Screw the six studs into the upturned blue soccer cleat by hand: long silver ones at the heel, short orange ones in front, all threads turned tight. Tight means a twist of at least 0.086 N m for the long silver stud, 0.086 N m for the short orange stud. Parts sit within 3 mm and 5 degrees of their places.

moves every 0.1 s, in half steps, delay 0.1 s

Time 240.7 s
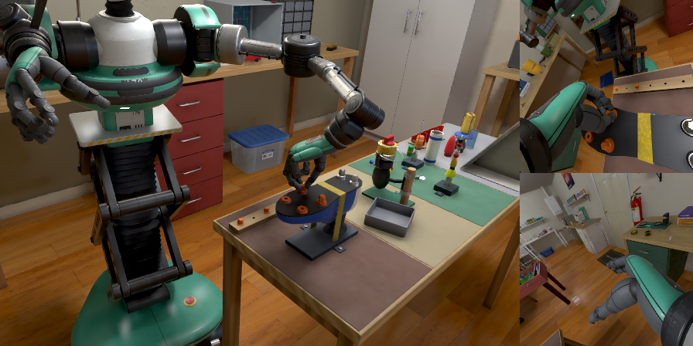C528 R437551390581553474473494404096t515488623i521606624m504606625r487607622l472604602e329566431 L532611453499600499595501469003t520461623i524444625m505444624r490457556l478458551e531553519

L496496502t498497499i499500499m500501499
L497492499t500501500i500498500m500499500
L497484499t500501500i500498500m500498500
L498476501501498497500t500501500i500498500m500498500
L499470503501492497500t500502500i500497500m500497500
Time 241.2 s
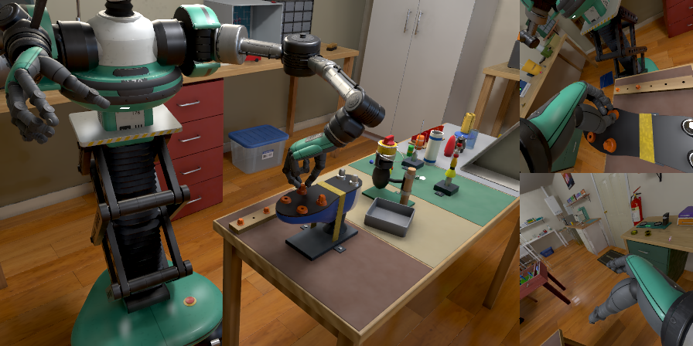C528 R437551389581553474473494404096t515488623i521606624m504606625r487607622l472604602e329566431 L532608452499600500595501470006t521463624i524441625m505442624r490457556l478458551e531552519

L498466505502482499500t498509500i500492500m500492500r500500503l500501503
L492462515502468499500t496512501i500490501m501490501r500501504
L486462526502456499500t496510501r500502507l501502506
L475470540500444500500t496506501m501495501e524490599
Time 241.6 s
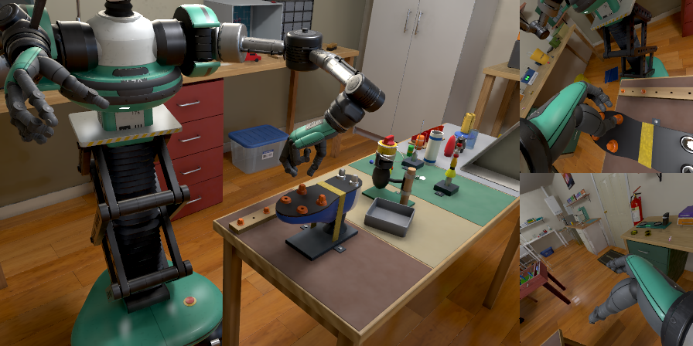C528 R437551389581553474473494404096t515488623i521606624m504606625r487607622l472604602e329566431 L530601455500600500600500490027t518473624i524432625m506432625r490458560l478460555e534549528

L465486554501434502500t498503500r500500503l500500503e520492619
L463506559501430502500r500500502l500500502
L464522554498428501500r500500502l500500502
L467538548500430500500r500501503
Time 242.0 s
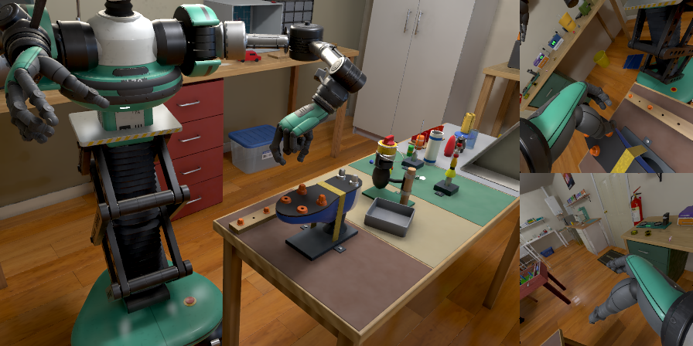C528 R437551390581553474473494404096t515488623i521606624m504606625r487607622l472604602e329566431 L523601466500600500592500538031t516476624i524430626m506430625r490459564l478461559e536549553

L471548542501430502500t499500500r500501501
L475556536501430502500r500501501
L479558532500430500500
L480560529500430500500
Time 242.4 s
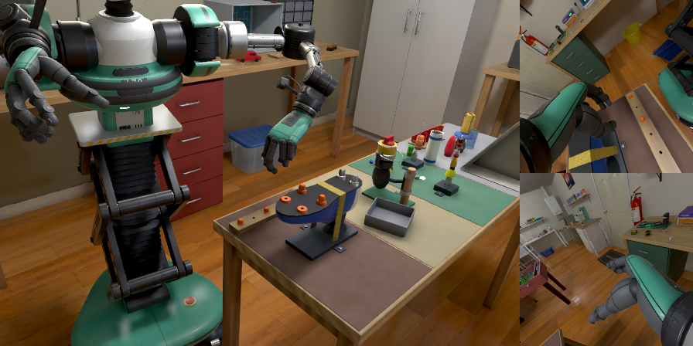C528 R437551389581553474473494404096t515488623i521606624m504606625r487607622l472604602e329566431 L518611473500600501567500574031t515476624i524430626m506430625r490460566l478461559e534552569

L483562525500430500500
L484564523500430500500
L487562519500430500500
L488562517500430500500
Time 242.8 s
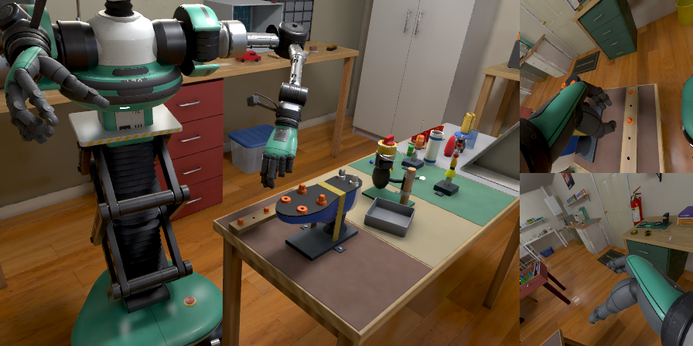C528 R437551390581553474473494404096t515488623i521606624m504606625r487607622l472604602e329566431 L515624478500600501523499597031t515476624i524430626m506430625r490460566l478461559e529553581

L492556510500432500500
L495548504499442498500
L500536500499456498500
L500524500499470498500
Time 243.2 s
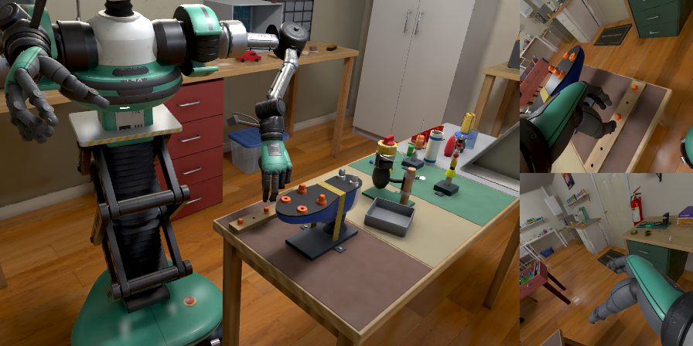C528 R437551390581553474473494404096t515488623i521606624m504606625r487607622l472604602e329566431 L513636480499600501476499597031t515476624i524430626m506430625r490460566l478461559e529555580

L502512499499482498500
L500506500500492500500
L501504502
hold
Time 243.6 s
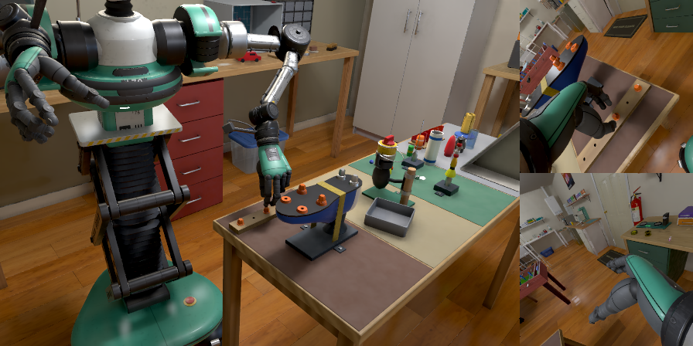C528 R437551390581553474473494404096t515488623i521606624m504606625r487607622l472604602e329566431 L513638480499600500468500595031t515476624i524430626m506430625r490460566l478461559e530556578

hold
hold
L500514500t500496500i500505500m500504500
L500530500t500495500i500506500m500505500
L500534500t500495500i500506500m500505500
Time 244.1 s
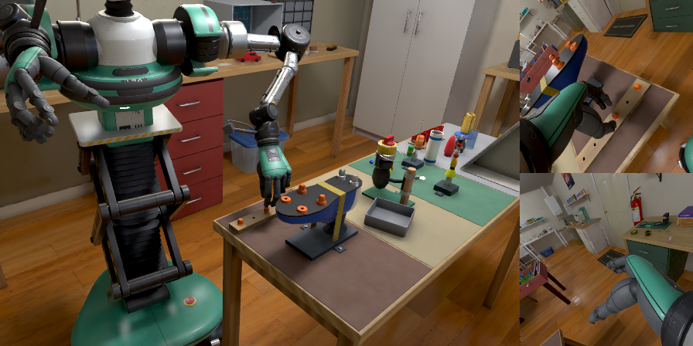C528 R437551390581553474473494404096t515488623i521606624m504606625r487607622l472604602e329566431 L513639480500600500468500595030t515476624i524431626m506431625r490460566l478461559e530556578

L500526500t500495500i500506500m500505500
L500514500t500496500i500506500m500505500
L498506501t500496500i500506500m500505500
Lt500495500i500505500m500505500
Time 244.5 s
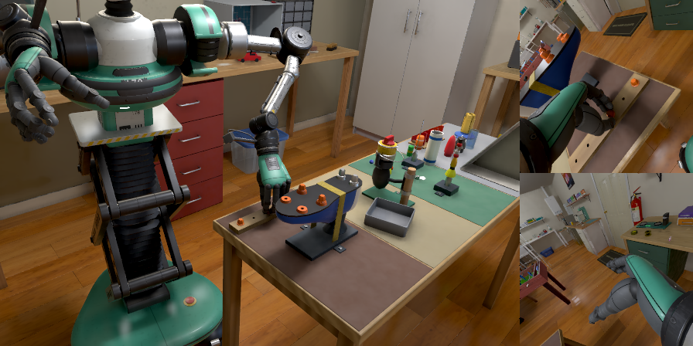C528 R437551389581553474473494404096t515488623i521606624m504606625r487607622l472604602e329566431 L513644480500600500468500595016t515469624i524439626m506438625r490460566l478461559e531557575

Lt500495500m500505500
Lt500495500m500500499
Lt500497499i499504499m500502499
L500494500t501491497i499506498m500505498r500499498l500500498
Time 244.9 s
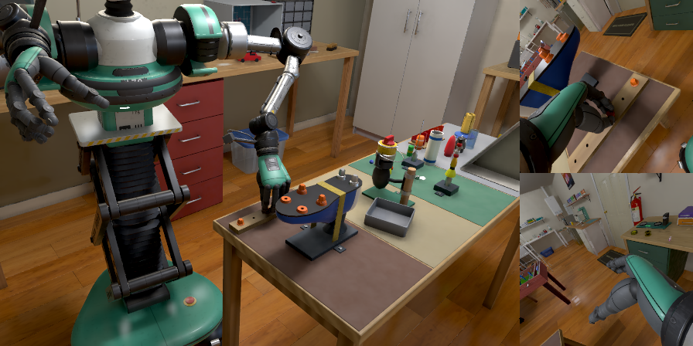C528 R437551389581553474473494404096t515488623i521606624m504606625r487607622l472604602e329566431 L513645480500600500468500595009t515465625i524443626m506441626r490460566l478461559e531557575

L500486500t501487495i498508497m500508497r500500497l501500497
L500472500t501490496i499506497m500506497
L500464500t501489497i499506498m499507498r500500497l501499497
L500474500r500500497
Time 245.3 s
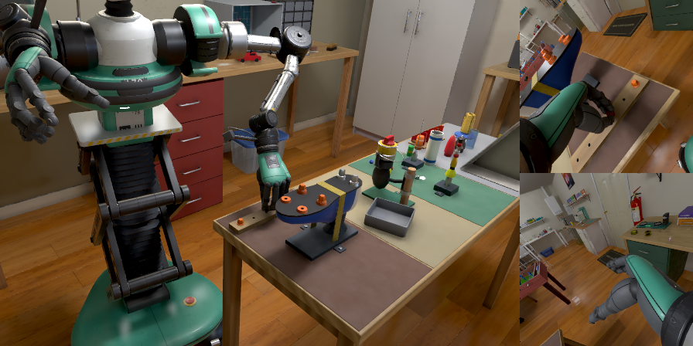C528 R437551390581553474473494404096t515488623i521606624m504606625r487607622l472604602e329566431 L513642480500600500468500595006t515464624i524445625m507442625r490460564l479461557e531557576

L500490500t501489497l500500498
Lm500506497r500500497l500500498
hold
L500496500t500490497i499504499m500505497r500499497l500499498
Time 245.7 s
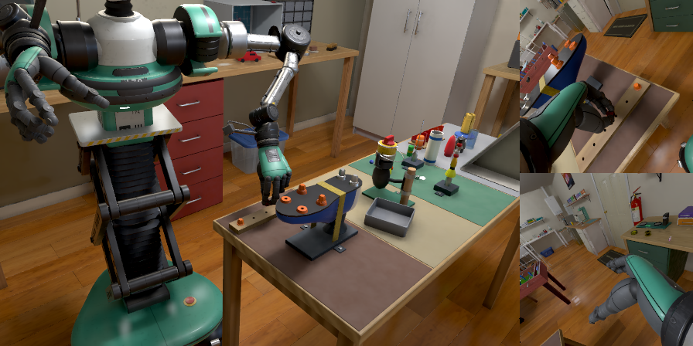C528 R437551390581553474473494404096t515488623i521606624m504606625r487607622l472604602e329566431 L513639480500600500468500595005t515464624i524446625m506443626r490460560l479460554e530556578

L500484500500492500500t500491497l500499498
L502468499500484500500r500499498
L504452494499470498500l500499498
L505440487499458498500
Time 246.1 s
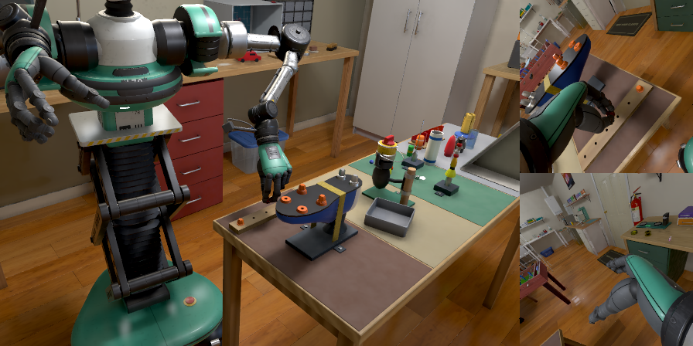C528 R437551390581553474473494404096t515488623i521606624m504606625r487607622l472604602e329566431 L514635480499600500463500593005t515464624i524446626m506442625r490459558l478459552e530555578

L507430477499444498500t500490497r499499499
L511426471502434499500t500488496i498505498m500506497
L511424466501430497500t501486496i498506498m500507497r499499499
L512426464501428497500t501486495i498506497r500499499
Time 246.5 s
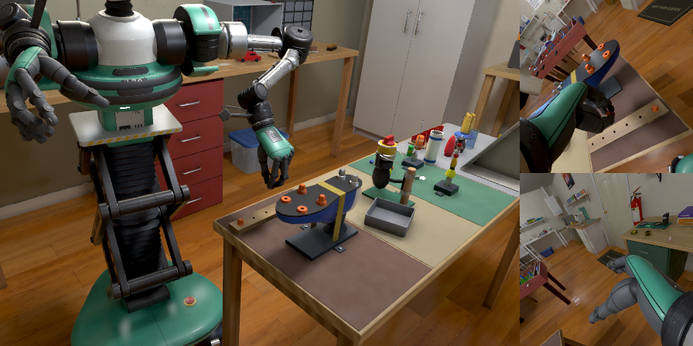C528 R437551390581553474473494404096t515488623i521606624m504606625r487607622l472604602e329566431 L515622476500600499431501573005t515464624i524446626m506442625r490458556l478458551e533555571

L513430461503428497500e520484382
L516434453503428497500m500508496
L520442442503428497500
L522452433503428497500t501486495i499507498m500509496r500499500e488480373
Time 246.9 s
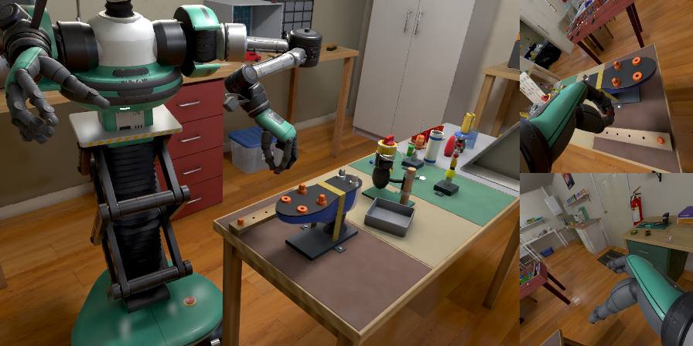C528 R437551390581553474473494404096t515488623i521606624m504606625r487607622l472604602e329567431 L519605467502600500403502523005t515464624i524446625m506442625r490457556l478458550e537552542

L524468427503428497500t501485495e474462373
L524478423503428497500e464450380
L526490422503430497500e453452385
L527496421503430497500e442460390
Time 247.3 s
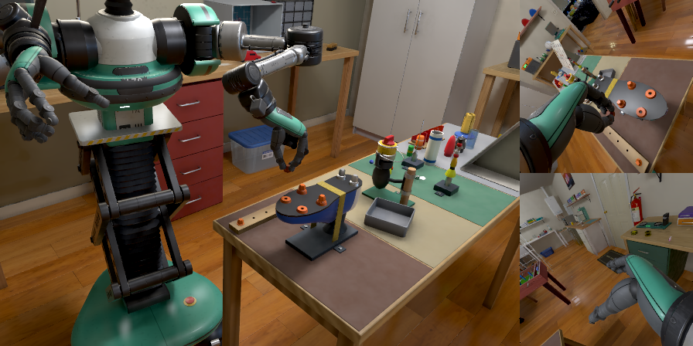C528 R437551390581553474473494404096t515488623i521606624m504606625r487607622l472604602e329566431 L523600454503600503403503478005t515464624i524446625m506442626r490457556l478458550e532546523

L529504425501428497500t501486495e432472392
L526508433501430497500e424486398
L520512444499440498500t501487496i498506498m499508496e425494414
L516512457499454498500e430502431
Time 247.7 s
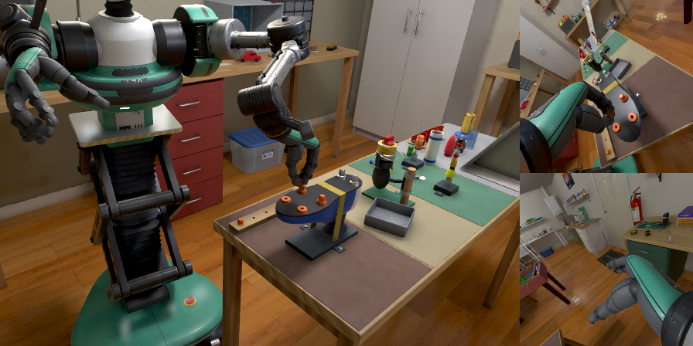C528 R437551389581553474473494404096t515488623i521606624m504606625r487607622l472604602e329566431 L528601437501600507430506429005t515464624i524446626m506442626r490457556l478458550e514540496

L511514477499470498500
L505512491499482498500t501488496
L502510499
L502504499t500492498i499503499m501505498
